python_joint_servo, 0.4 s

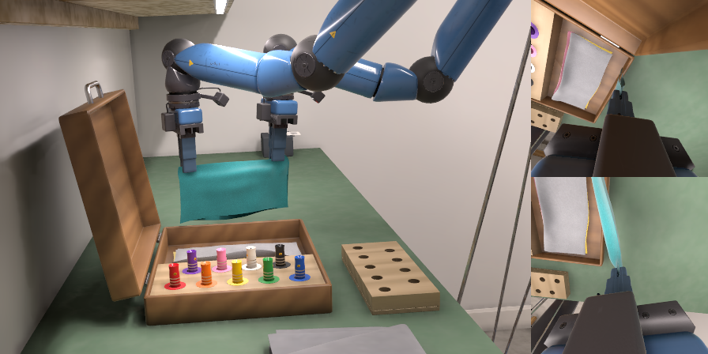R joints -27 26 83 2 -105 -27, 542 24 182, 5 6 -100, 81 -58 1, 3. L joints -3 40 59 0 -99 57, 660 187 182, 0 0 -100, 81 -58 0, 2. Torso joints 801. Base. Camera -181 1215 449, 52 -82 -22, -85 -53 -4
right.servo_j([-0.466, 0.452, 1.456, 0.029, -1.832, -0.472])
right.gripper.move(0.003)
left.servo_j([-0.050, 0.700, 1.031, -0.001, -1.735, 0.998])
left.gripper.move(0.002)
torso.move(0.801)
base.move(0.000, 0.000, 0.000)

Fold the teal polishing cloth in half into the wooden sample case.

right.servo_j([-0.599, 0.417, 1.507, 0.010, -1.815, -0.106])
right.gripper.move(0.005)
left.servo_j([-0.015, 0.689, 1.048, -0.001, -1.741, 0.720])
left.gripper.move(0.001)
